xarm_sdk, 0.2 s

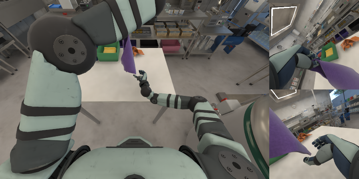R 624 -22 893, 69 68 -26, 70 -71 0, 50, tips 13 8 104, 17 70 105, 3 71 105, -11 71 103. L 625 49 1190, 30 16 -94, -84 -43 -34, 0, tips 10 -32 105, 19 -40 105, 1 -42 107, -10 -39 102. Base. Head 0 56. Camera 126 -1 1409, 56 0 -83, 0 -100 0
right.set_servo_cartesian([623.5, -21.7, 892.9, -180.0, -74.8, 44.5])
right.set_gripper_position(526)
right.move_thumb(12.7, 7.9, 104.2)
right.move_index(17.3, 70.0, 105.5)
right.move_middle(3.1, 70.7, 105.4)
right.move_ring(-10.7, 71.1, 102.5)
left.set_servo_cartesian([625.3, 49.2, 1190.1, -160.1, 0.4, -62.5])
left.set_gripper_position(0)
left.move_thumb(10.4, -31.6, 104.9)
left.move_index(19.2, -40.2, 104.9)
left.move_middle(1.2, -41.7, 106.7)
left.move_ring(-10.3, -38.6, 102.4)
base.move(0.0, 0.0, 0.0)
head.move(0.0, 56.0)

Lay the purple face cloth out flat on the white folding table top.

right.set_servo_cartesian([631.3, -12.9, 892.8, -179.7, -75.4, 44.2])
right.set_gripper_position(524)
right.move_thumb(12.8, 7.7, 104.2)
right.move_index(17.3, 70.2, 105.5)
right.move_middle(3.2, 71.1, 105.4)
right.move_ring(-10.6, 71.3, 102.5)
left.set_servo_cartesian([625.3, 49.4, 1190.2, -160.3, 0.4, -62.5])
left.move_thumb(14.6, -51.7, 97.1)
left.move_index(16.2, -31.5, 100.8)
left.move_middle(4.4, -32.8, 101.8)
left.move_ring(-10.3, -38.9, 102.3)
base.move(-0.1, 0.0, 0.0)
